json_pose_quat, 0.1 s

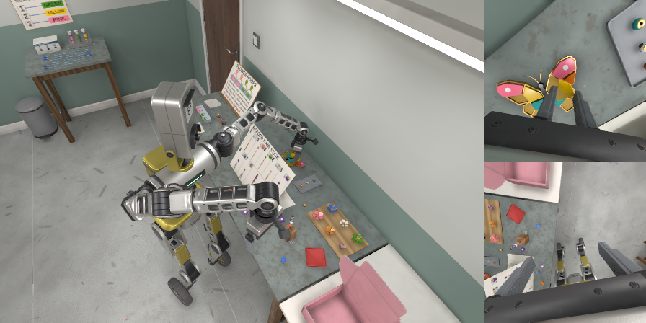R 489 -32 466, 0 0 -100, 0 -100 0, 110. L 176 685 51, 3 -10 -99, 36 -93 10, 29. Base. Camera 751 -415 1296, -46 50 -73, 73 68 0
{"right": {"position": [0.489, -0.032, 0.466], "rotation": [0.000, -1.000, 0.000, 0.000], "gripper": 0.110}, "left": {"position": [0.176, 0.685, 0.051], "rotation": [0.050, 0.982, 0.184, 0.007], "gripper": 0.029}, "base": [0.000, 0.000, 0.000]}

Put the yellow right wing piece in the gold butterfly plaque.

{"left": {"position": [0.168, 0.692, 0.038], "rotation": [0.049, 0.988, 0.148, 0.005], "gripper": 0.023}}
